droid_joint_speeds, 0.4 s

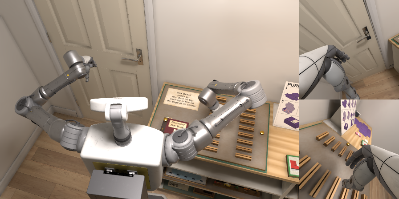R joints 84 68 -114 98 -108 79 -31, 520 -440 132, 0 1 -100, -11 -99 -1, 42, tips 14 22 134, 26 80 136, 7 80 135, -11 43 71. L joints 39 69 -18 131 60 -94 55, 585 336 397, 0 0 -100, -100 0 0, 104, tips 9 10 133, 25 -112 135, 7 -113 135, -11 -113 131. Torso joints 821. Base. Camera -467 -243 1523, 61 14 -78, 15 -99 -6

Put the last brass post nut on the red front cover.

[0.00, 0.63, -0.21, 0.15, -0.84, -0.96, -1.23, 0.60, 0.000, 0.000, 0.000, 0.000, 0.000, 0.000, 0.000, 0.000, 0.000, 0.000, 0.000, 0.000, 0.00, 0.00, 0.00, 0.00, 0.00, 0.00, 0.00, 0.00, 0.000, 0.000, 0.000, 0.000, 0.000, 0.000, 0.000, 0.000, 0.000, 0.000, 0.000, 0.000, 0.001, 0.000, 0.000, 0.000]
